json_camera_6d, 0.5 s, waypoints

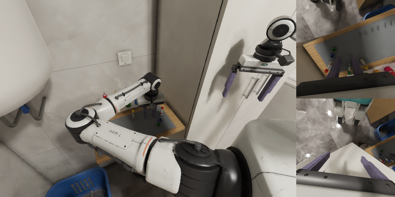R 397 -12 577, 1 77 64, -98 -13 16, 128. L 5 96 768, -4 65 76, -98 13 -16, 37. Base. Camera 631, 0 -77 -64
{"right": {"position": [0.397, -0.012, 0.577], "rotation": [-0.206, 0.627, -0.752, -0.979, -0.128, 0.162], "gripper": 0.128}, "left": {"position": [0.005, 0.096, 0.768], "rotation": [0.206, 0.749, -0.630, -0.978, 0.134, -0.160], "gripper": 0.037}, "base": [0.000, 0.000, 0.000]}

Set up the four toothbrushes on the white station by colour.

{"right": {"position": [0.397, -0.012, 0.577], "rotation": [-0.206, 0.627, -0.752, -0.979, -0.128, 0.161], "gripper": 0.128}, "left": {"position": [0.061, 0.125, 0.777], "rotation": [0.156, 0.753, -0.639, -0.988, 0.105, -0.117], "gripper": 0.037}, "base": [0.000, 0.000, 0.000]}
